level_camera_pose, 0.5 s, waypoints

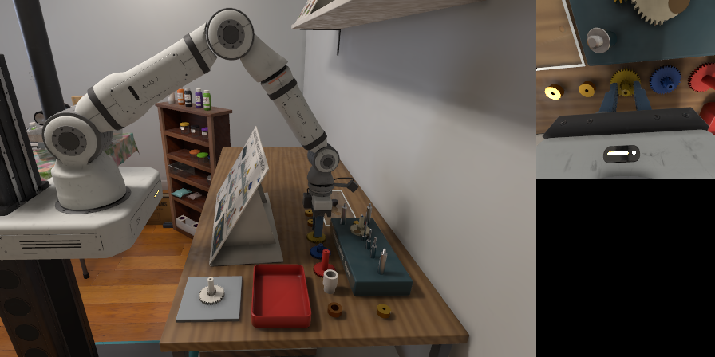R 146 493 784, 0 100 0, 2 0 -100, 26. Base. Camera 1324, 0 39 92, 100 -1 0
R536623446500600500502500400026 B500500500

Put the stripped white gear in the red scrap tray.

R540602445
